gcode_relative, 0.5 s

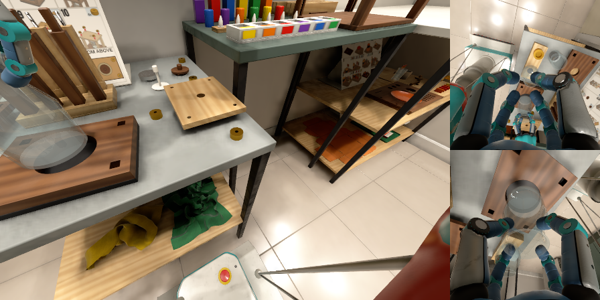R 387 102 146, -8 19 -98, -92 35 15, 45, tips 0 -28 123, 29 0 122, 0 30 122, -29 0 122. L 311 400 326, 0 -1 -100, 51 86 -1, 25, tips 0 19 123, 19 0 123, 0 -19 123, -19 0 123. Base. Head -28 47. Camera 148 -37 199, 60 -31 -74, -46 -89 0

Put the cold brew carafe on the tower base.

T1 G91 G1 X4.1 Y-0.2 Z-7.0 A-0.9 B-0.5 C0.0 S30.1
T2 G91 G1 X0.0 Y0.0 Z0.0 A0.0 B0.0 C0.0 S25.1
